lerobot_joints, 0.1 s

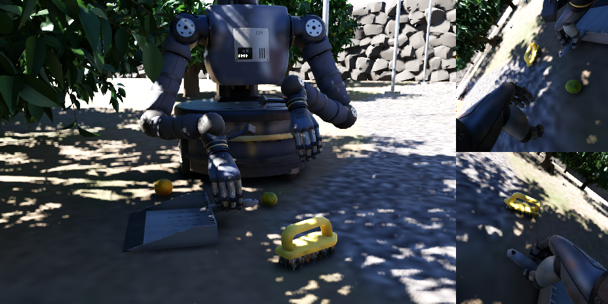R joints 13 23 -29 98 13 -62 35, 535 -155 53, 0 14 -99, 100 0 0, 16, tips 15 30 124, 20 62 125, 3 62 125, -13 61 121, -27 59 109. L joints 14 22 -51 127 -6 -96 40, 400 79 140, 3 14 -99, -98 18 0, 52, tips 15 -14 124, 21 -80 125, 4 -81 126, -12 -81 122, -28 -83 109. Torso joints 15. Camera 1510 -369 409, -96 19 -21, 20 98 -1
{"right_j1.pos": 13.0, "right_j2.pos": 22.7, "right_j3.pos": -28.9, "right_j4.pos": 97.8, "right_j5.pos": 12.8, "right_j6.pos": -62.2, "right_j7.pos": 35.2, "right_grip.pos": 17, "right_thumb_x.pos": 14.7, "right_thumb_y.pos": 30.2, "right_thumb_z.pos": 124.1, "right_index_x.pos": 20.4, "right_index_y.pos": 61.7, "right_index_z.pos": 125.2, "right_middle_x.pos": 3.4, "right_middle_y.pos": 61.6, "right_middle_z.pos": 125.3, "right_ring_x.pos": -12.6, "right_ring_y.pos": 61.2, "right_ring_z.pos": 121.4, "right_little_x.pos": -27.4, "right_little_y.pos": 59.5, "right_little_z.pos": 109.3, "left_j1.pos": 13.6, "left_j2.pos": 22.2, "left_j3.pos": -50.7, "left_j4.pos": 127.4, "left_j5.pos": -5.9, "left_j6.pos": -95.7, "left_j7.pos": 40.3, "left_grip.pos": 54, "left_thumb_x.pos": 15.3, "left_thumb_y.pos": -13.8, "left_thumb_z.pos": 124.1, "left_index_x.pos": 21.0, "left_index_y.pos": -80.4, "left_index_z.pos": 125.4, "left_middle_x.pos": 4.1, "left_middle_y.pos": -80.6, "left_middle_z.pos": 125.6, "left_ring_x.pos": -12.4, "left_ring_y.pos": -80.8, "left_ring_z.pos": 121.6, "left_little_x.pos": -27.7, "left_little_y.pos": -82.9, "left_little_z.pos": 109.1, "t1.pos": 14.8}

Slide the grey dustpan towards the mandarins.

{"right_j1.pos": 15.2, "right_j2.pos": 15.5, "right_j3.pos": -31.8, "right_j4.pos": 95.0, "right_j5.pos": 2.2, "right_j6.pos": -66.5, "right_j7.pos": 44.7, "right_grip.pos": 2, "right_thumb_x.pos": 14.6, "right_thumb_y.pos": 55.7, "right_thumb_z.pos": 114.2, "right_index_x.pos": 20.1, "right_index_y.pos": 47.6, "right_index_z.pos": 120.2, "right_middle_x.pos": 3.9, "right_middle_y.pos": 55.3, "right_middle_z.pos": 122.9, "right_ring_x.pos": -11.7, "right_ring_y.pos": 57.8, "right_ring_z.pos": 120.0, "right_little_x.pos": -27.2, "right_little_y.pos": 57.9, "right_little_z.pos": 108.5, "left_j1.pos": 13.6, "left_j2.pos": 22.2, "left_j3.pos": -50.7, "left_j4.pos": 127.3, "left_j5.pos": -5.9, "left_j6.pos": -95.7, "left_j7.pos": 40.3, "left_grip.pos": 54, "left_thumb_x.pos": 15.4, "left_thumb_y.pos": -13.6, "left_thumb_z.pos": 124.1, "left_index_x.pos": 20.9, "left_index_y.pos": -80.5, "left_index_z.pos": 125.4, "left_middle_x.pos": 4.1, "left_middle_y.pos": -80.5, "left_middle_z.pos": 125.6, "left_ring_x.pos": -12.5, "left_ring_y.pos": -80.6, "left_ring_z.pos": 121.6, "left_little_x.pos": -27.8, "left_little_y.pos": -82.7, "left_little_z.pos": 109.1, "t1.pos": 15.1}
